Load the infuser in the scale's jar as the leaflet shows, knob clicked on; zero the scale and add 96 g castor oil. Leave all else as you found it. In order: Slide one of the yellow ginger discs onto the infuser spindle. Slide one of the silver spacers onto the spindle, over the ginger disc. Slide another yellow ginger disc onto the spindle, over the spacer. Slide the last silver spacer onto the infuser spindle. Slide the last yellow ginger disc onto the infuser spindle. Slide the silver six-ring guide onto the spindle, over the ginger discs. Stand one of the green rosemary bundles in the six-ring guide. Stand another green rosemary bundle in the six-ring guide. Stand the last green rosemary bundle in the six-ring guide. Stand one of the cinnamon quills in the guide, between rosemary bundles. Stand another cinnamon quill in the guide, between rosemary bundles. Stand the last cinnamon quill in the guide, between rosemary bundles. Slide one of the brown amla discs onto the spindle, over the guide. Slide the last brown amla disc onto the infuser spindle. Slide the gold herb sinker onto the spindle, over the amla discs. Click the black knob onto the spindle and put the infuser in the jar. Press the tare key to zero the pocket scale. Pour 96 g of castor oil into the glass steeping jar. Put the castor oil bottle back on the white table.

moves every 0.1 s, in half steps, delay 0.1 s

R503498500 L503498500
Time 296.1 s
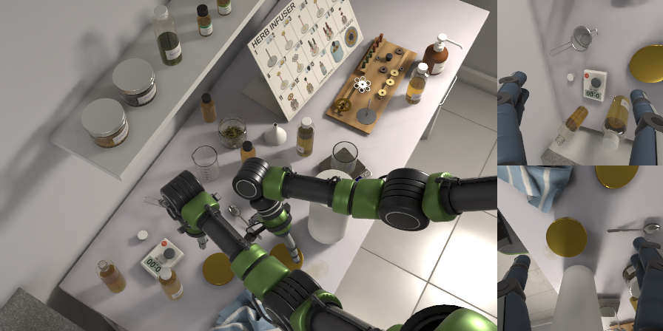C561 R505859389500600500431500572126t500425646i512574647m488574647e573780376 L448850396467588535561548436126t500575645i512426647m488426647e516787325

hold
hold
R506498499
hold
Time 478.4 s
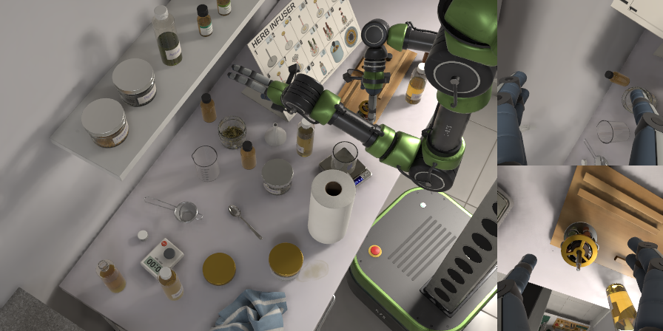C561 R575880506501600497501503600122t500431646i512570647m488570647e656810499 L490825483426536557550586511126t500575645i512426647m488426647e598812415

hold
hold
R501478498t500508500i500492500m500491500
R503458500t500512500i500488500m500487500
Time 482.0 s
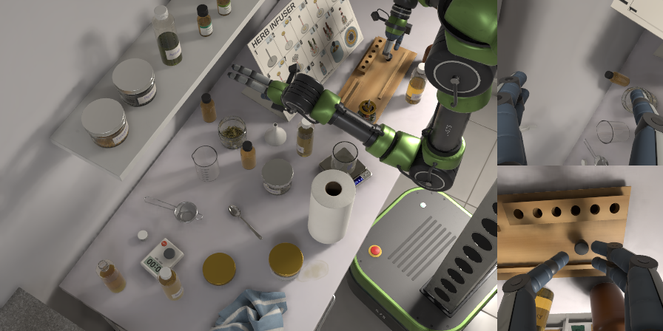C561 R598886562500600500547500588028t500477646i512522647m488522647e658809511 L490825483426536557550586511126t500575645i512426647m488426647e598812415

hold
R501508498
R501518498
R500524497
R500526497
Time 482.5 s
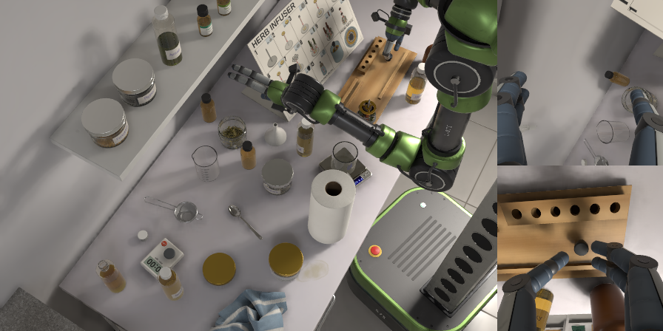C561 R598887562500600500548501588028t500477646i512522647m488522647e658809511 L490825483426536557550586511126t500575645i512426647m488426647e598812415

R500524500
R500522500
R501516498
hold
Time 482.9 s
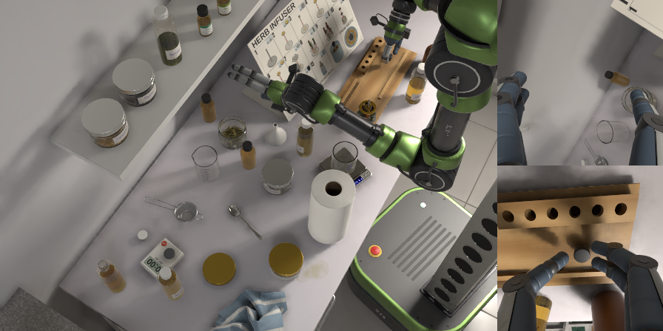C561 R598891562500600500548500588028t500477646i512522647m488522647e657809513 L490825483426536557550586511126t500575645i512426647m488426647e598812415

hold
hold
Rt500504500i500496500m500496500
Rt500505500i500495500m500495500
Rt500505500i500495500m500495500
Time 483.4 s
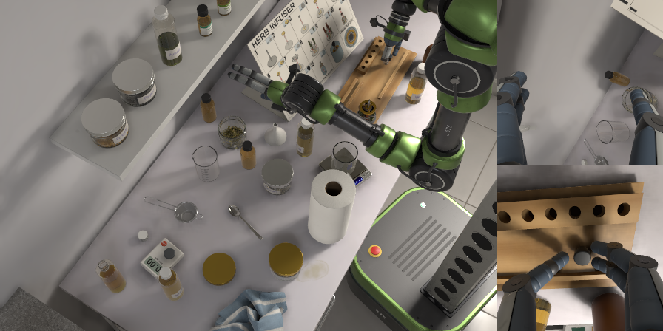C561 R598892562500600500548500588027t500478646i512521647m488521647e656809513 L490825483426536557550586511126t500575645i512426647m488426647e598812415

Rt500505500i500495500m500495500
Rt500505500i500495500m500495500
Rt500505500i500495500m500495500
Rt500501499i500499499m500499499
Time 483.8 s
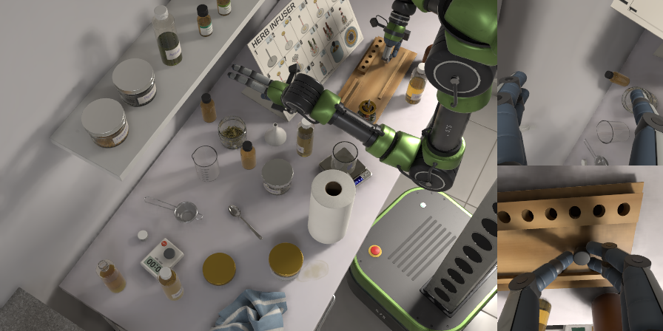C561 R598892562500600500548500588015t500483646i512516647m488515647e656809513 L490825483426536557550586511126t500575645i512426647m488426647e598812415

Rt500511496i500492497m500492497
Rt500520490i500485493m500485493
Rt500526486i500480491m500480491
Rt500523487i500479490
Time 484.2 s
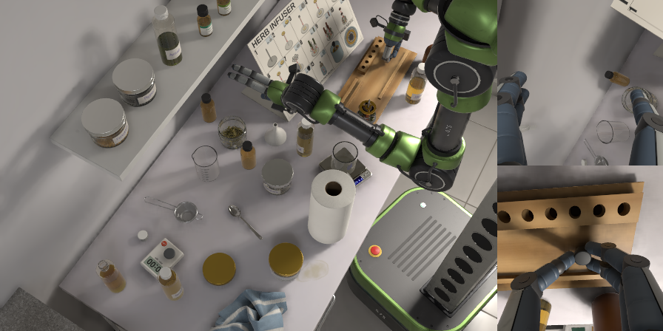C561 R598892562500600500548500588011t500487645i512515646m488513646e657809513 L490825483426536557550586511126t500575645i512426647m488426647e598812415

R503492500i500478490
R499484494t500522489
R489466470501496498500
R477452439501490498500
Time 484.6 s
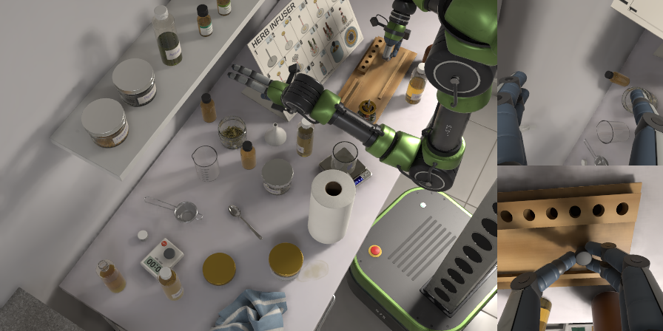C561 R597891561500600500548500588009t500488644i512515646m488513646e657809512 L490825483426536557550586511126t500575645i512426647m488426647e598812415

R467444412502484501500
R462444399500482500500
R459446392500480500500
R459448392500480500500
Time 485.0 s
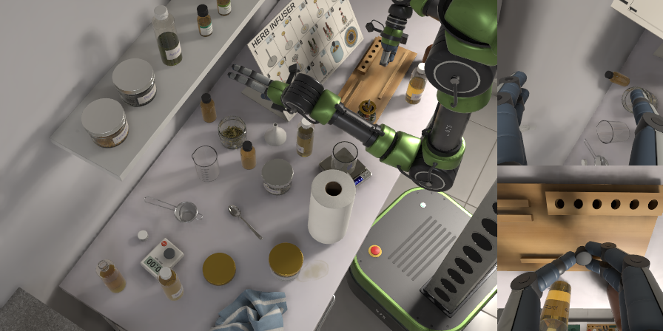C561 R592882548500600501540499592009t500488644i512515646m488513646e660811505 L490825483426536557550586511126t500575645i512426647m488426647e598812415

R458450391499480502500
R459450392499482502500
R458450391497482500500
R459450392497482500500
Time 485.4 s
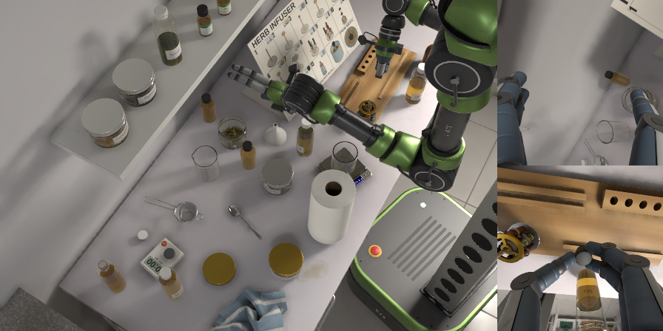C561 R585874530500600501530499595009t500488644i512515646m488512646e662811500 L490825483426536557550586511126t500575645i512426647m488426647e598812415

R458450391497480500500
R461454393499480502500
R466476407499484502500
R475500428499488502500
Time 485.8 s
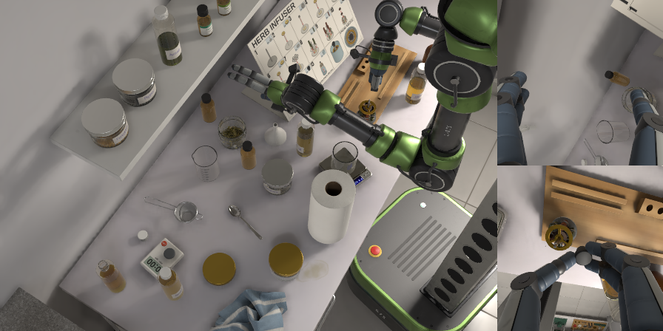C561 R578866513500600501519499598008t500488644i512515647m488511645e662811498 L490825483426536557550586511126t500575645i512426647m488426647e598812415

R486512458t500521489i500477489m500485493
R492510480
hold
R501500498
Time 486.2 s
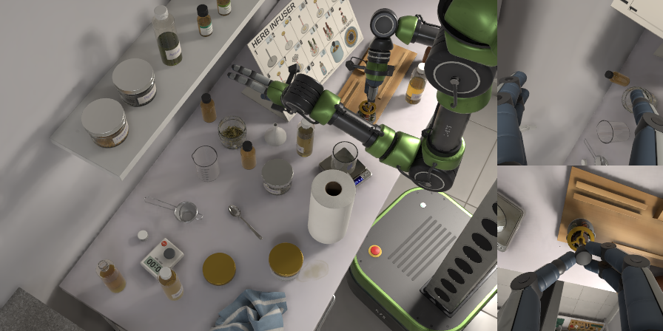C561 R575868505500600500515500599008t500488644i512515646m488511645e661811497 L489825483426536557550586511126t500575645i512426647m488426647e598812415

hold
hold
R504504501496498502500
R506508502490498503500
R506512502
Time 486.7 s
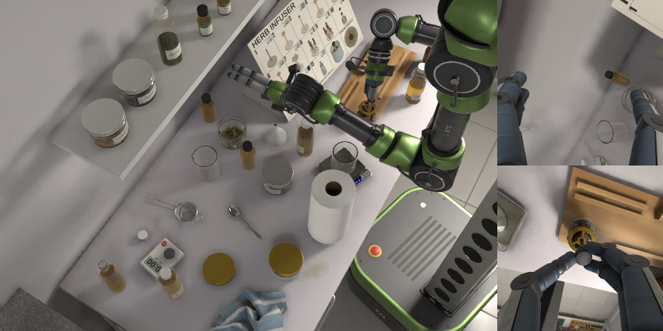C561 R575868505499600499515501599008t500488644i512515646m488511645e661811497 L490825483426536557550586511126t500575645i512426647m488426647e598812415

R504514501
R503512500
R501512498t500521490i500476488m500486494
R501514498
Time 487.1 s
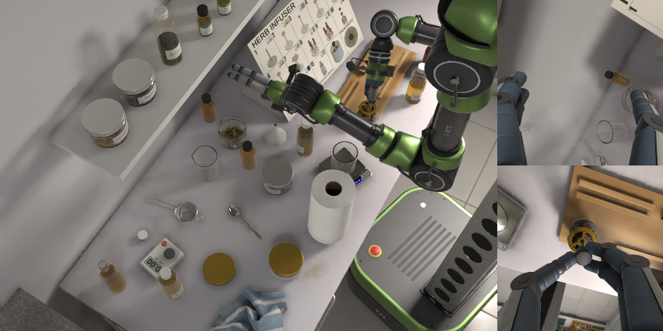C561 R575870505498600496514504599008t500488644i512515646m488511645e661811497 L490825483426536557550586511126t500575645i512426647m488426647e598812415

R503514500
R503514500
R503516500
R503522500
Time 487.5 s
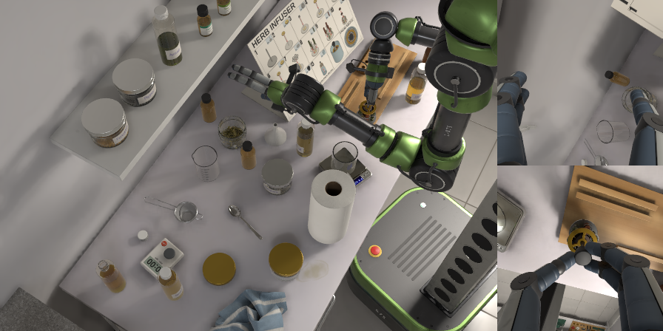C561 R575872505498600496514504599009t500487644i512515646m488511645e661811498 L490825483426536557550586511126t500575645i512426647m488426647e598812415

R503522500
R503522500t500523488i500480492m500484493
hold
hold
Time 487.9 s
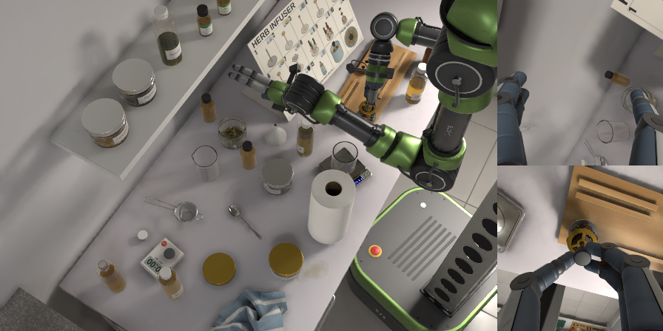C561 R575872505498600496515504599009t500487644i512514646m488511644e661811498 L490825483426535557550586511126t500575645i512426647m488426647e598811415

hold
R503512500
R503504500
R503496500
R503490500
R503480500
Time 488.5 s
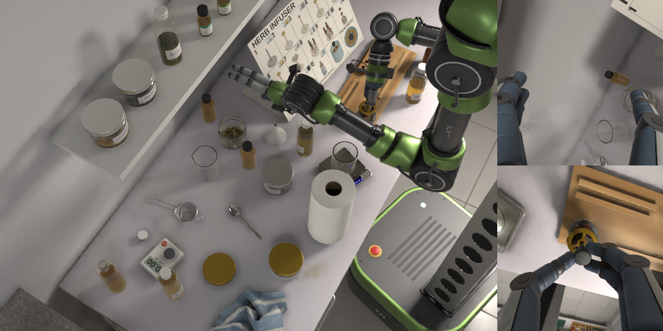C561 R575872505498600496515504599009t500487644i512515646m488511644e661811497 L490825483426536557550586511126t500575645i512426647m488426647e598812415

R503472500
R504466498
R504468498
R501476498
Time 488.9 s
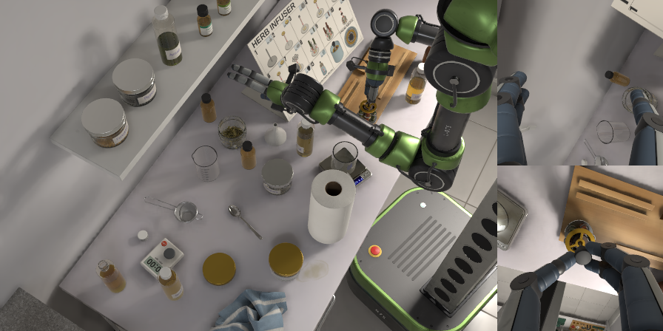C561 R576869506498600496515504599009t500487644i512515647m488512645e661811497 L489825483426536557550586511126t500575645i512426647m488426647e598812415

hold
R500492500
hold
Ri500478490m500482492
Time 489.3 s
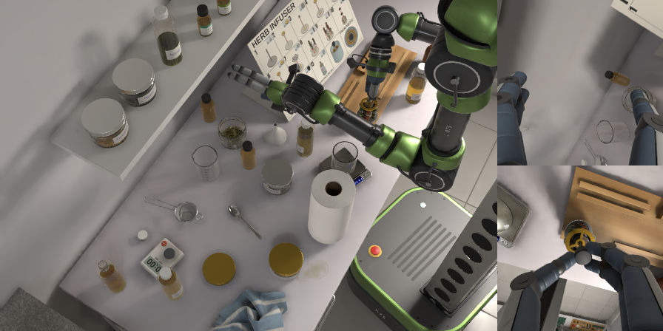C561 R576866505498600496514504599009t500487644i512515647m488512645e661811497 L489825483426536557550586511126t500575645i512426647m488426647e598812415

hold
hold
R486472522503510500500
R472446546506522499500
R457424570508532499500
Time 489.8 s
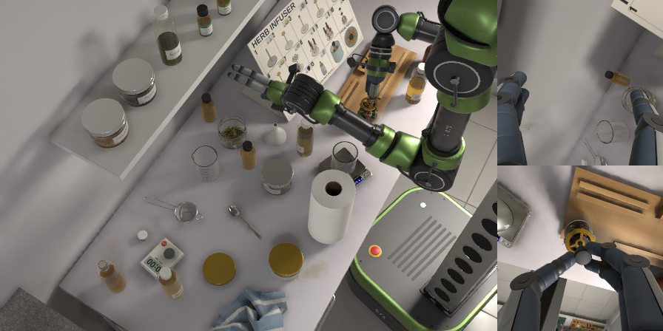C561 R575865506498600496515504599009t500487644i512515647m488511645e661811498 L490825483426536557550586511126t500575645i512426647m488426647e598812415

R453422579508538499500
R449422584510540500500
R448426583510540500500
R448426583511540498500
